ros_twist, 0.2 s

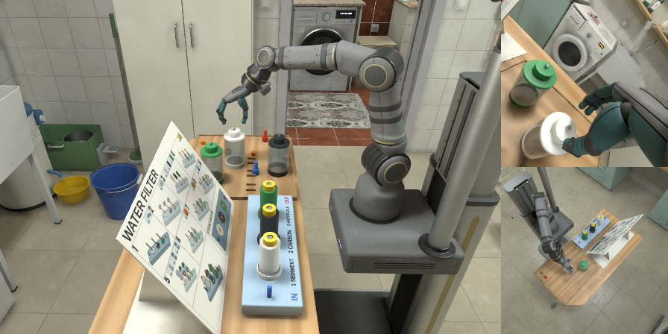R 484 -169 170, 0 0 -100, 100 -3 0, 47, tips 12 10 104, 20 69 105, 6 69 105. Base. Camera 408 883 684, 2 -84 -55, -100 -2 0

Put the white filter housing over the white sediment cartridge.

twist: {linear: {x: -0.001, y: -0.002, z: -0.010}, angular: {x: 0.00, y: 0.00, z: 0.00}}
gripper: {position: 0.047}
thumb: {thumb_x: 0.000, thumb_y: 0.000, thumb_z: 0.000}
index: {index_x: 0.000, index_y: 0.000, index_z: 0.000}
middle: {middle_x: 0.000, middle_y: 0.000, middle_z: 0.000}
cmd_vel: {linear: {x: 0.000, y: 0.000}, angular: {z: 0.00}}
